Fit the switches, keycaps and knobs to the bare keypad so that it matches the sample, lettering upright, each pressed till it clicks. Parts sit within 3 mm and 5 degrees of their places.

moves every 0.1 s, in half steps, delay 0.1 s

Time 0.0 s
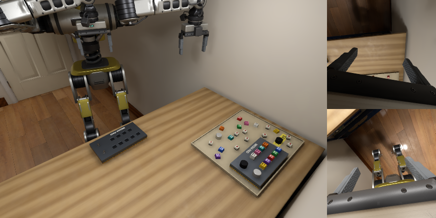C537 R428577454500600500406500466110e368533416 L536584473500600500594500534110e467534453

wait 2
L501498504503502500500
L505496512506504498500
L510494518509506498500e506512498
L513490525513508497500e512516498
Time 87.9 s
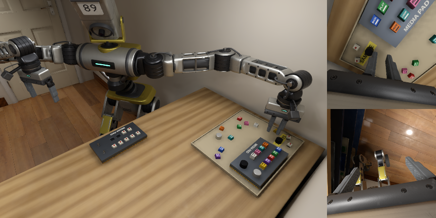C537 R377612415500600500405500532110e318576452 L613629384500600500413500549022e565581437

L562502503498496494500
L554508502498496494500
L537526501499498496500
L522536498501500494500
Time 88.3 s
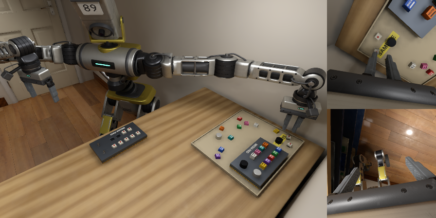C537 R377612415500600500405500532110e318576452 L626631387502600498411503546022e563584425

L507526496
L500514497
L500506497
hold
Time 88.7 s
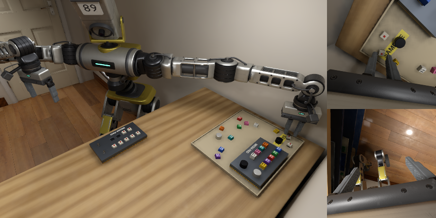C537 R377612415500600500405500532110e318576452 L628636387505600498411505546022e563584424

hold
hold
L499506498
L499512498
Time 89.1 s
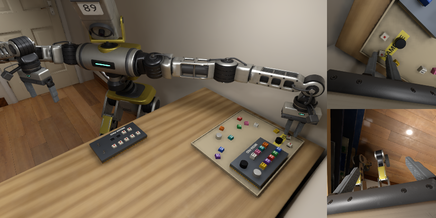C537 R377612415500600500405500532110e318576452 L628636386505600498411505546022e563585424

L500516500
L500518500498502501493
L500514500
L500508500500500500500
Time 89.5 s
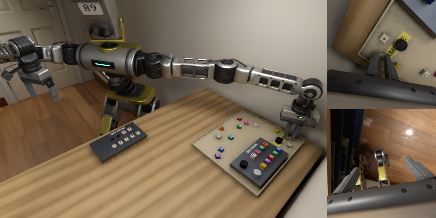C537 R377612415500600500405500532110e318576452 L628640386504600498412505547016e563585424

hold
L500502500500500500492
L500502500500500500492
L500502500500500500493
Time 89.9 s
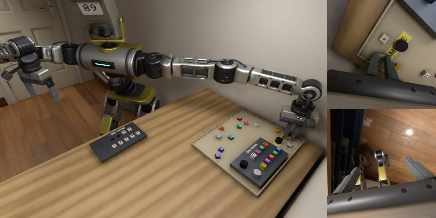C537 R377612415500600500405500532110e318576452 L628640386504600498412505547015e563585424

hold
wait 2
L500498500
L496482501501500502500
L489464499
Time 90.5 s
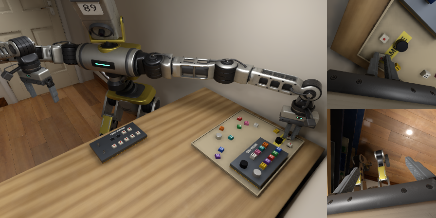C537 R377612415500600500405500532110e318577452 L628640386504600498412505547015e563585425

L470464498503502503500
L450476499502504506500e513490557
L436484498502504506500
L423490498501504504500
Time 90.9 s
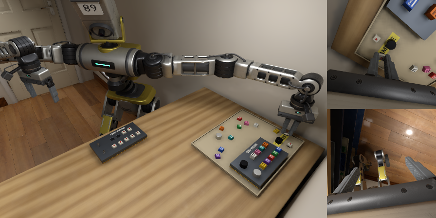C537 R377612415500600500405500532110e318577452 L619633386502600500413502549015e565582436

L413496499500504503500
L402500497500506503500e499494562
L387502497500508503500e499498552
L374502495500508503500e497498544
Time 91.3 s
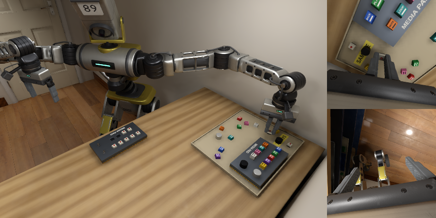C537 R377612415500600500405500532110e318577452 L596632385501600500415501553015e565580451

L368500497501508502500e495494535
L367500495501508502500e497496521
L368500494500508503500e499502508
L368500494500508503500e502502499
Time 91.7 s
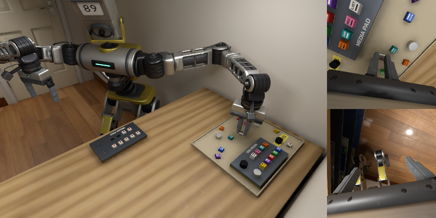C537 R377612415500600500405500532110e318577452 L570632384501600500418501557015e565579456

L368502497500508503500e503502487
L368500497501508502500e506506472
L368500500501508502500
L368500500501508502500
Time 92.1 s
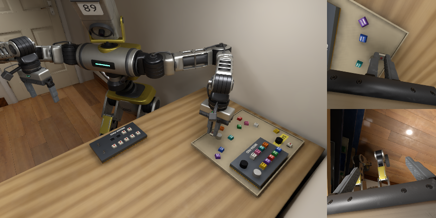C537 R377612415500600500405500532110e318577452 L541632384501600500422501562015e565580450

L368502503500508503500
L369502504500508503500
L369500504501508502500
L367500505501508502500
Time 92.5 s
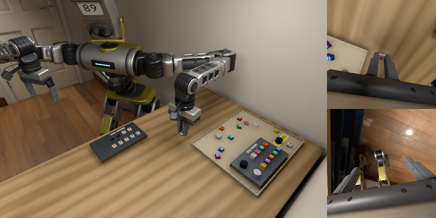C537 R377612415500600500405500532110e318577452 L513632384501600500426501567015e565583430

L369500507500508500500
L370500506500508500500e431534352
L370500506500508503500e409530360
L371500507500506503500e394522374
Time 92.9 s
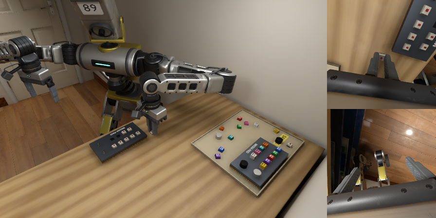C537 R377612415500600500405500532110e318576452 L483632386501600500430501572015e549591397

L376500506500506500500
L393500505500506500500
L427502506501506502500
L458504503
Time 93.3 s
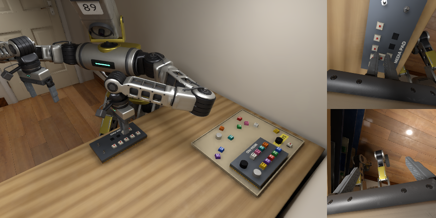C537 R377612415500600500405500532110e318576452 L457632387501600500434500575015e527594379

L484506500
L497506500
L500504500
hold
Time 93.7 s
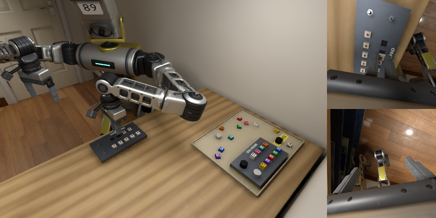C537 R377612415500600500405500532110e318576452 L455633387500600500434500575015e525595378

hold
L500508500
L501516502
L501518502498500501500
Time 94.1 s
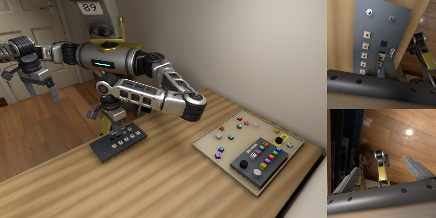C537 R377612415500600500405500532110e318576452 L455635387500600500434500575015e525596378

L500518500
L500514500
L500510500
L500512500
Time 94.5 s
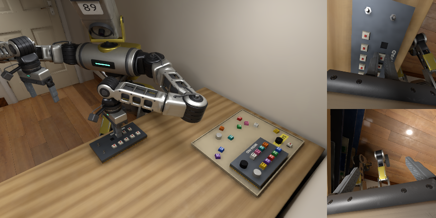C537 R377612415500600500405500532110e318576452 L455638387500600500434500575015e526597379

L500512500
L500518500
L500520500
hold
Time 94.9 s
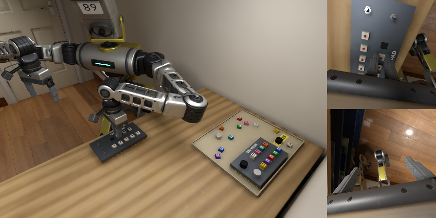C537 R377612416500600500405500532110e318576452 L455639387499600499434500575015e526597379

hold
L500518500
hold
L500516500
L500510500
L500502500502500499510
L500500500502500499507
hold
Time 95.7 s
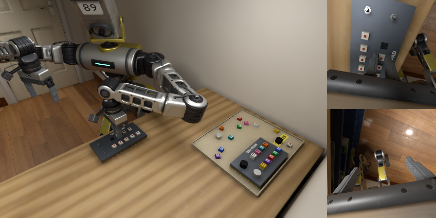C537 R377612415500600500405500532110e318576452 L455639387500600500434500575024e525597379

L499498498
L500494500
L504480499
L512464498
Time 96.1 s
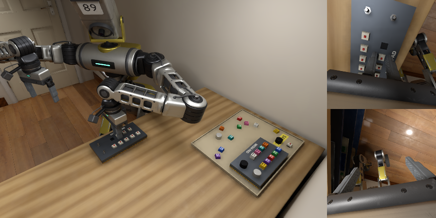C537 R377612415500600500405500532110e318576452 L455638387500600500434500575022e526596379

L539460497500502500500
L571466496
L601482494500502500500
L622496491500502500500
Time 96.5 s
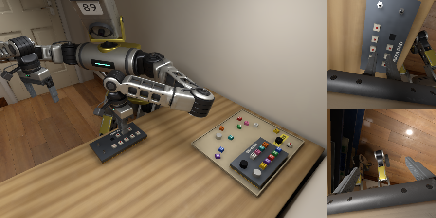C537 R377612415500600500405500532110e318576452 L467630386500600500435500576022e540592388

L630500492
L630500492500502500500
L627500491
L629500490500502497500e549468636
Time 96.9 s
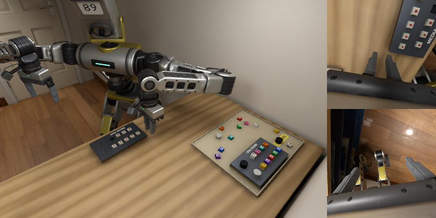C537 R377612415500600500405500532110e318576452 L499630384499600500436499577022e562585419

L632500490500504497500e530476625
L632500490e515484607
L630500492e505486589
L629500490499502498500e500490570
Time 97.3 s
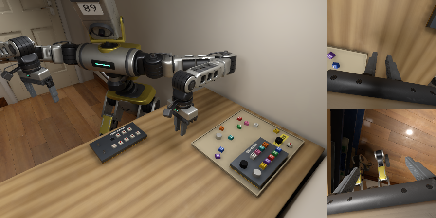C537 R377612415500600500405500532110e318577452 L528630382499600500437500578022e566581444

L629500490499504498500e497490549
L629502490e497492534
L632502490502502499500e499500514
L630500489e500502500
